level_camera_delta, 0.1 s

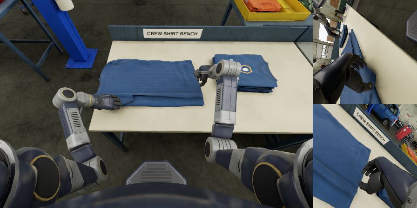R 240 578 471, -1 100 0, -9 0 100, 25, tips 15 26 124, 21 67 125, 4 67 125, -12 67 122, -28 69 109. L -246 641 348, -1 92 40, -100 0 -1, 55, tips 15 -12 124, 21 -82 125, 4 -82 125, -13 -82 122, -28 -84 109. Base. Head 0 60. Camera 685, 0 87 50, 100 0 0

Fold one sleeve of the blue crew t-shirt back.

R500500500500500500499t500500500i500500500m500501500r500499500l500500500 L500516501500501500499t500499500i500500500m500501500r500500500l500500500 B500500500
